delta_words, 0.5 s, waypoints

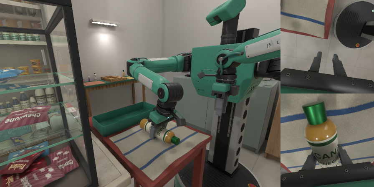R 63 322 518, -20 95 26, -78 1 -62, 52. L 324 225 509, -1 100 0, 77 1 63, 30. Camera 347, -1 26 97, 100 3 0

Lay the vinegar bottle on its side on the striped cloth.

R down 4 near 2 close 8 L right 0
